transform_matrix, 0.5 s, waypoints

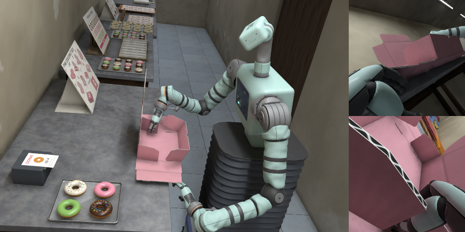R 483 -119 816, 24 -8 -97, 35 94 1, 0, tips 14 29 105, 18 39 104, 4 40 104. L 377 251 755, 33 -78 -53, -40 39 -83, 46, tips 13 -10 104, 18 -68 105, 3 -68 105. Base. Camera 613 1311 1676, -14 -87 -47, -99 9 13
right matrix: -0.905 0.348 0.245 0.483 0.338 0.938 -0.084 -0.119 -0.259 0.006 -0.966 0.816; gripper: 0.000; thumb: 0.014 0.029 0.105; index: 0.018 0.039 0.104; middle: 0.004 0.040 0.104
left matrix: -0.855 -0.400 0.328 0.377 -0.483 0.390 -0.784 0.251 0.186 -0.829 -0.527 0.755; gripper: 0.046; thumb: 0.013 -0.010 0.104; index: 0.018 -0.068 0.105; middle: 0.003 -0.068 0.105
base: 0.000 0.000 0.000

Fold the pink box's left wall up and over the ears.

right matrix: -0.906 0.347 0.244 0.485 0.337 0.938 -0.083 -0.120 -0.257 0.007 -0.966 0.808; thumb: 0.014 0.047 0.098; index: 0.016 0.029 0.101; middle: 0.004 0.038 0.102
left matrix: -0.925 -0.310 0.219 0.383 -0.364 0.562 -0.742 0.228 0.107 -0.767 -0.633 0.837; gripper: 0.045; thumb: 0.012 -0.010 0.104; middle: 0.004 -0.068 0.105
